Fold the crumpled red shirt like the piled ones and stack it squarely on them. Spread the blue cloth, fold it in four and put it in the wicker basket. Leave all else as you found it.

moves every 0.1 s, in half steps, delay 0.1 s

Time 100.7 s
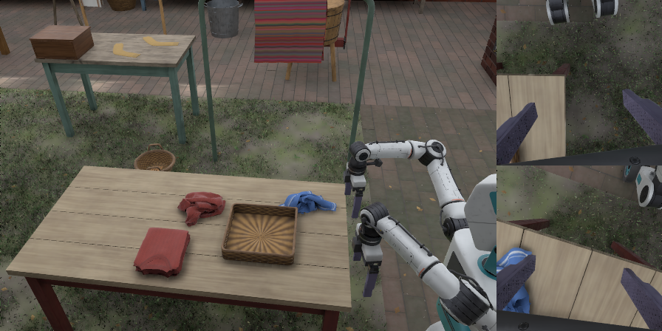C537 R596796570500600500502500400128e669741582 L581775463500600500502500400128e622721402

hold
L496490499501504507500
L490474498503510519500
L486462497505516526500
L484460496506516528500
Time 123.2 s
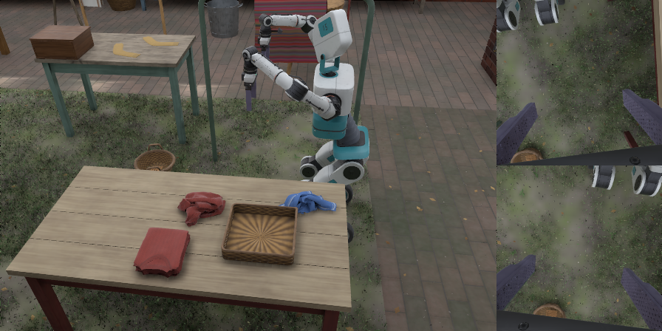C537 R516766854500600500482500402128e581716884 L494766733500600500482500402128e545723685

B531500500
B537500500
B542500500
B548500500
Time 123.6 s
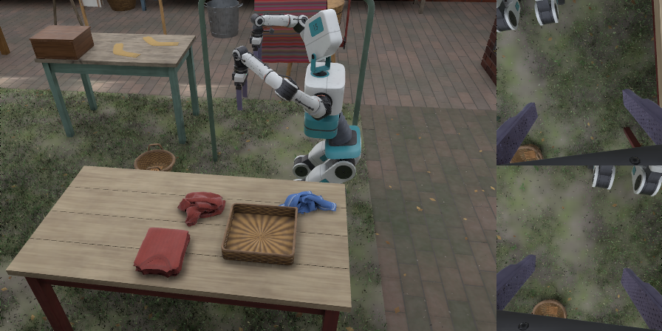C537 R499766857500600500482500402128e565716887 L477766736500600500482500402128e529723688

B553500500
B557500500
B561500500
B564500500
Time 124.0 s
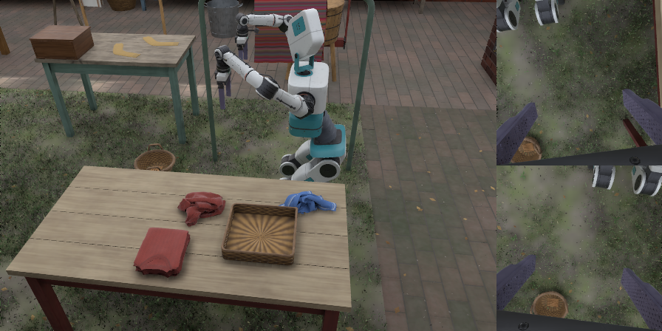C537 R474766861500600500482500402128e541716892 L452766741500600500482500402128e504723692

B567500500
B569500500
B570500500
B570500500
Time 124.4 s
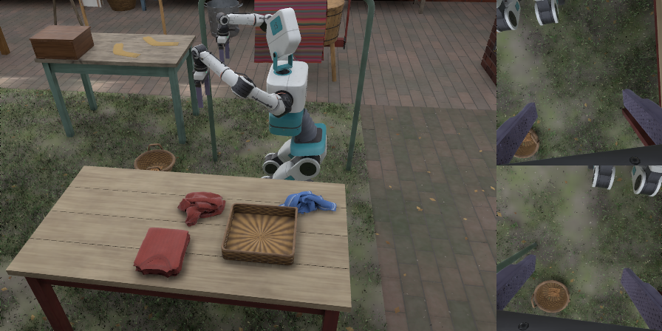C537 R444766867500600500482500402128e511716897 L422766746500600500482500402128e474723698

B571500500
B571500500
B569500500
B566500500
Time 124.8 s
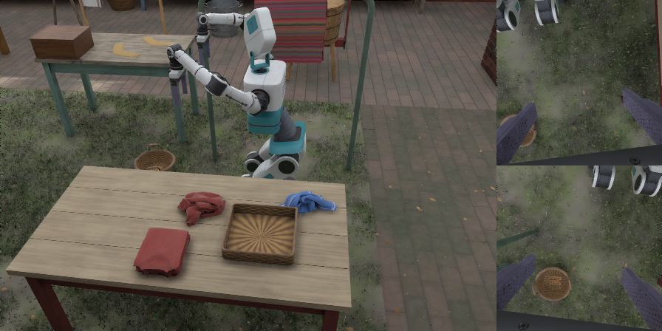C537 R413766872500600500482500402128e480716903 L391766752500600500482500402128e443723703

B564500500
B561500500
B557500500
B553500500
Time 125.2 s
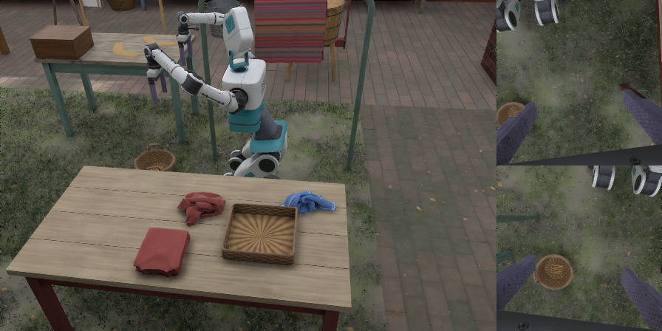C537 R389766877500600500482500402128e453716907 L367766756500600500482500402128e417723708

B548500500
B543500500
B537500500
B530500500
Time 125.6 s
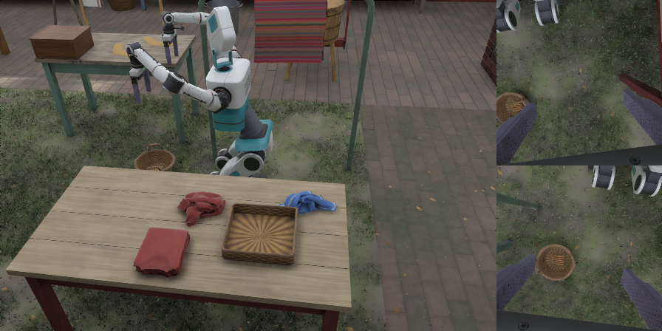C537 R369766880500600500482500402128e434716911 L347766760500600500482500402128e397723712

B524500500
B518500500
B511500500
hold
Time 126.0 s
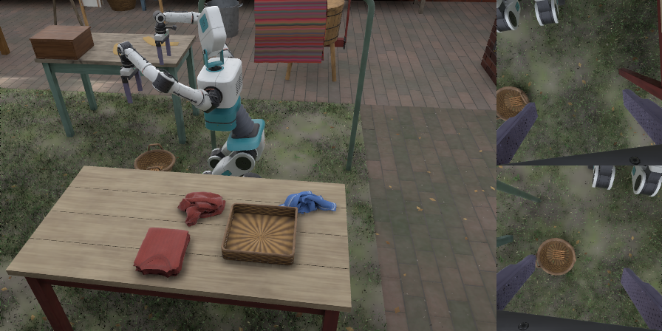C537 R359766882500600500482500402128e426716912 L337766761500600500482500402128e389723713

B502500503
B504500509
B508500517
B512500524
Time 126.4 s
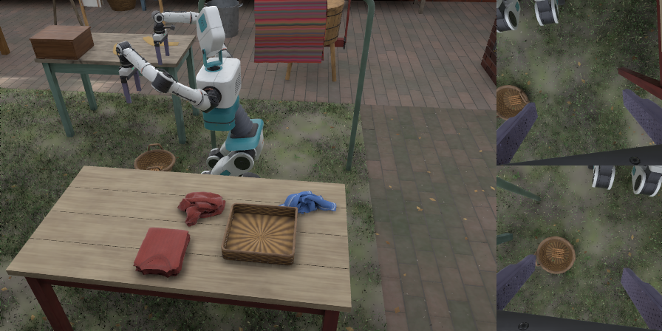C537 R356766880500600500485500401128e421716912 L337766758500600500485500401128e390723712

B515500530
R498500499 B518501536
L501500498 B521501542
R499500497 B524501547
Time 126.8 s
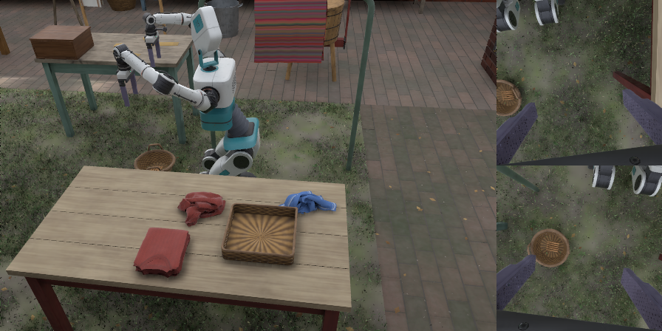C537 R343766871500600500494500400128e402716908 L336766748500600500494500400128e393723705

B526501553
B528501558
B531502563
B533502567
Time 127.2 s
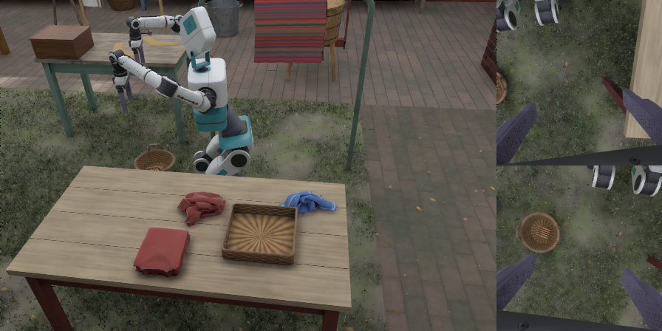C537 R319766848500600500513500401128e373716897 L336766726500600500513500401128e400723696

R499500497 L499502497 B535502571
B536503575
B537503577
B539503579
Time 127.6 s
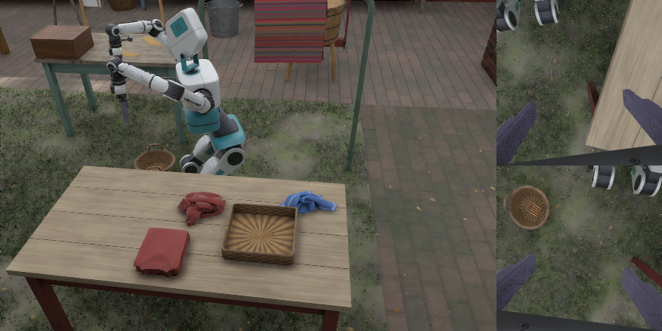C537 R298766816500600500535500406128e339716876 L342766701500600500535500406128e411723687

L502500501 B540503581
B540503582
R501500498 B540503583
B540503583
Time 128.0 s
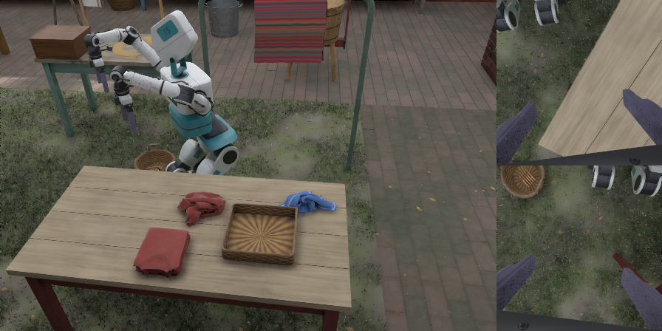C537 R283766776500600500558500418128e308716844 L355766676500600500558500418128e426723679

B540503582
B540503581
B539503580
B537503578
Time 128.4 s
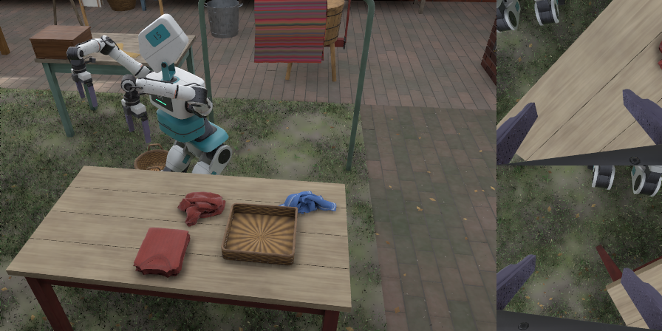C537 R279766738500600500574500433128e286716806 L371766657500600500574500433128e441723676

B536503575
B535502571
B533502567
B531502564
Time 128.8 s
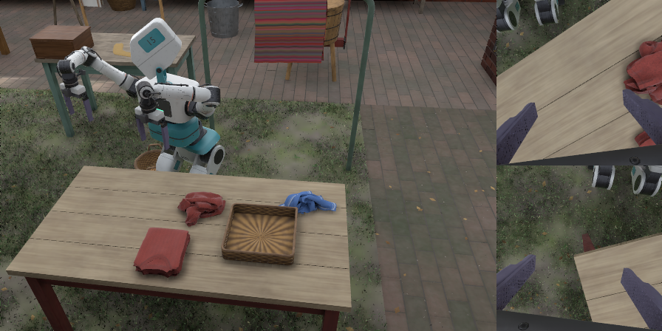C537 R284766700500600500588500452128e275716768 L391766641500600500588500452128e455723676

L500498500 B529502559
R499500502 B526501554
B523501549
L499500502 B521501543
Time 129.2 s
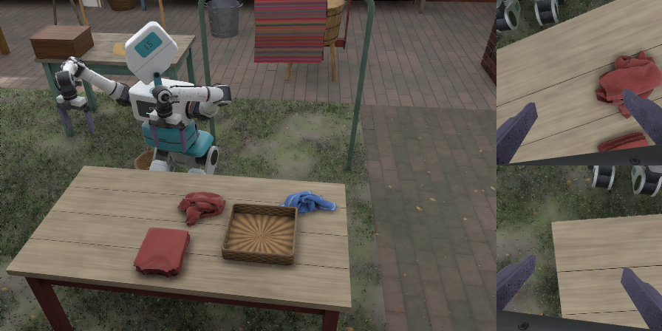C537 R294766669500600500595500470128e273716739 L411766632500600500595500470128e466723678

B518500537
B515500530
B512500524
B509500517
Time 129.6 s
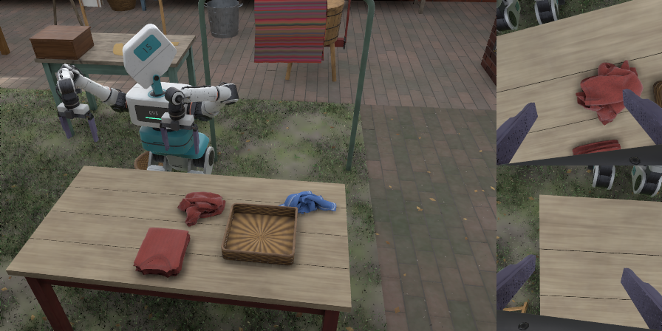C537 R302766655500600500598500479128e274716722 L422766629500600500598500479128e472723680

R499500502 L498500499 B505500511
hold
hold
hold
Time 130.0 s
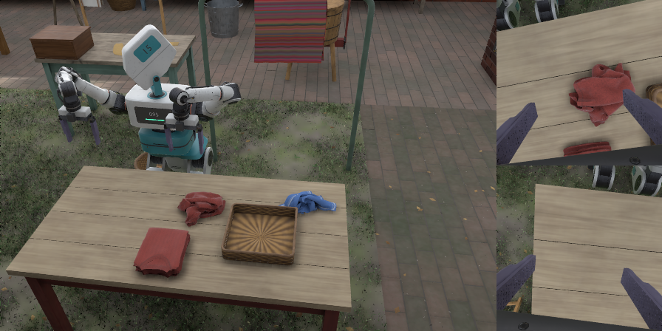C537 R303766652500600500598500481128e274716719 L424766629500600500598500481128e472723680

hold
hold
L500518483496500500496
L502538462491498501490
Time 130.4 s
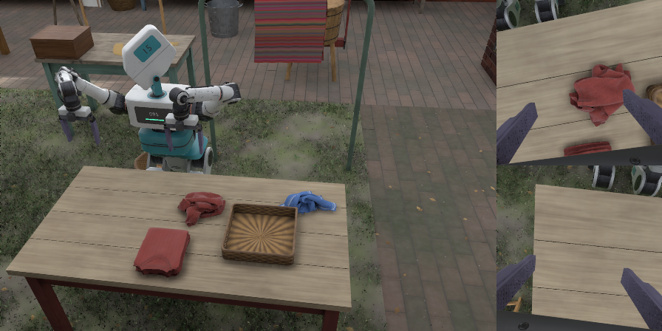C537 R303766652500600500598500481128e274716719 L424767628500600499598500481128e473724680

L506554448488498502500
L506562442488498504484
L504568435486498503500e510524487
L504572431484498502494
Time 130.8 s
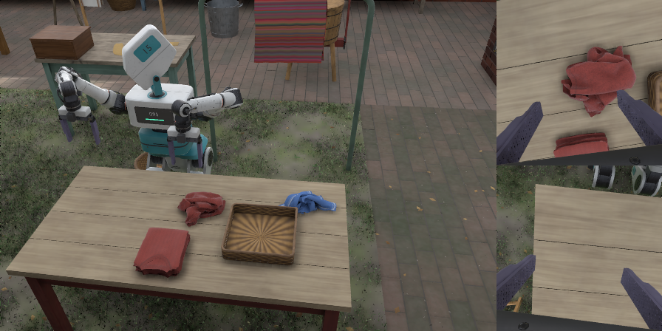C537 R303766652500600500598500481128e274716719 L425781615498599490599500483111e475729677

L504572431484498502500
L506574431484498502494
L507570434484498502500
L506562438484498502496e501524486
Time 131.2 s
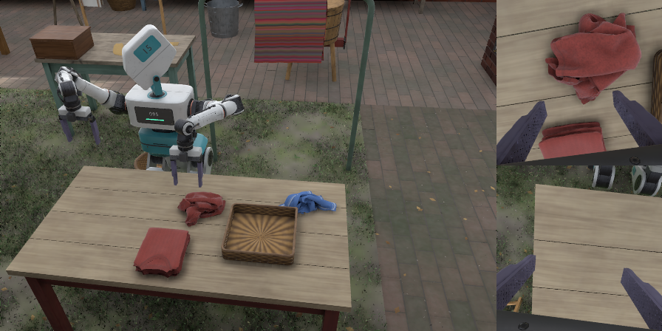C537 R303766652500600500598500481128e274716719 L426797600497598479599500484099e476736672

L504552446486498503500e498518488
L502544458488498502500
L501524477
hold
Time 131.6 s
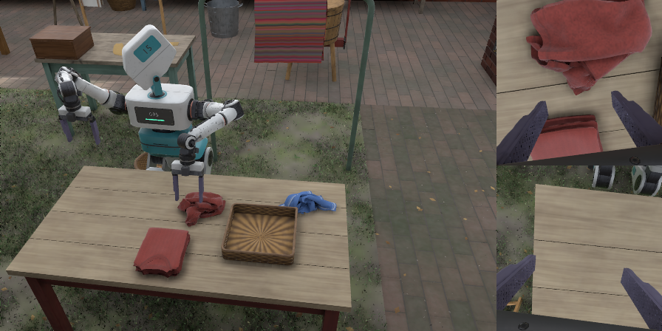C537 R303766652500600500598500481128e274716719 L426806591496596471599500486095e475740670

L500498500
hold
L500504500500500500497
L499514493
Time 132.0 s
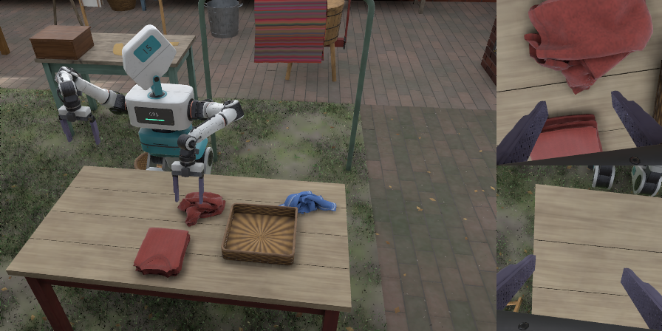C537 R303766652500600500598500481128e274716719 L426806590496596471599500485095e475740670

L499528487500500500493
L499542482
L499548480500500500496
L500554485
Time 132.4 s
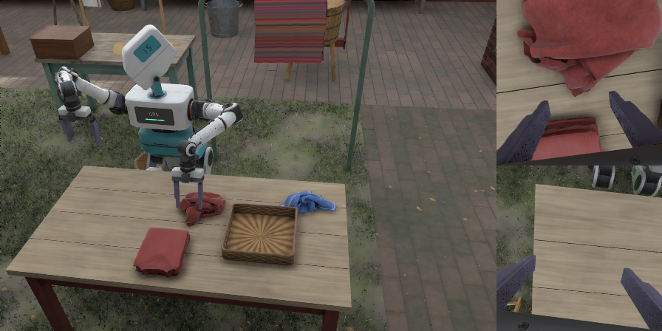C537 R303766652500600500598500481128e274716719 L426814587496596471599500485085e473744667

L498556488e496518490
L499554491
L499552493
L499548497e505530493
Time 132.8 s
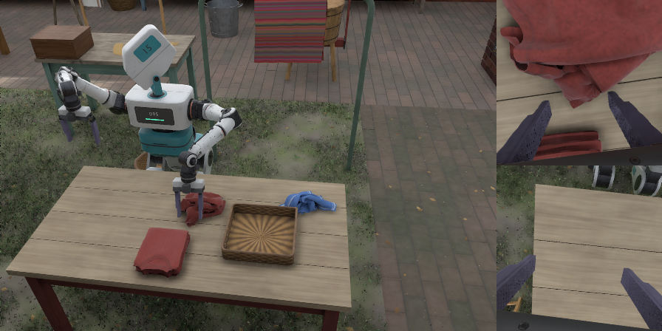C537 R303766652500600500598500481128e274716719 L426828585496596471599500485085e472748664

L499538497e506528496
L500520500
hold
hold
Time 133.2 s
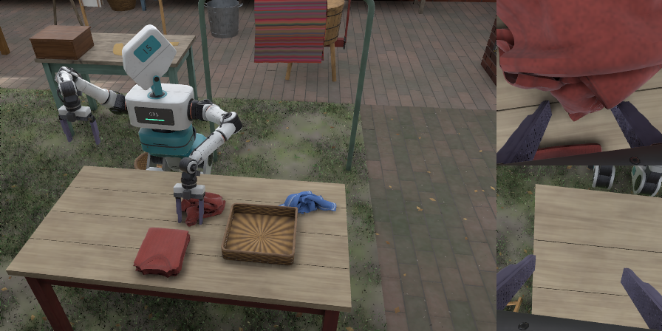C537 R303766652500600500598500481128e274716719 L426831585496596471599500485085e473752663

L500502500500500500465
hold
hold
hold
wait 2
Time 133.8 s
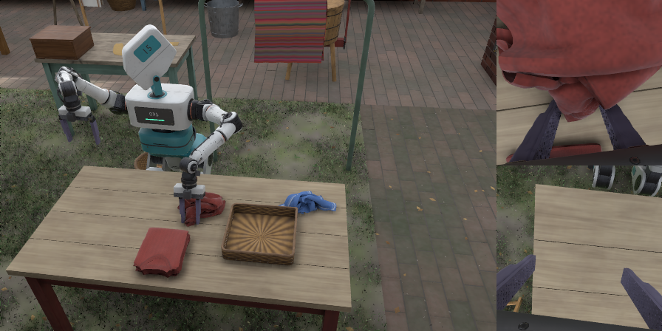C537 R303766652500600500598500481128e274716719 L426831585496596471599500485050e473752663

L500502500500500500490
L500502500500500500490
L500502500500500500490
L500502500500500500490
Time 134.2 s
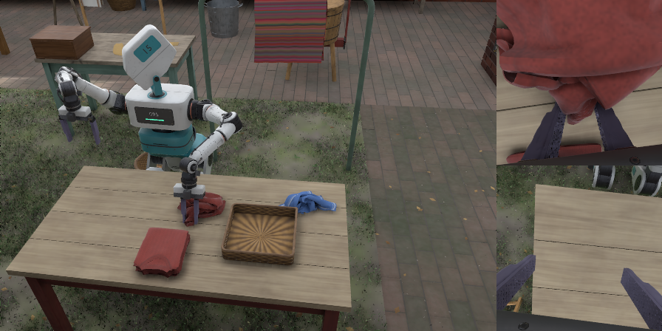C537 R303766652500600500598500481128e274716719 L426831585496596471599500485032e473752663

L500502500500500500490
hold
L503502499500500500497
hold
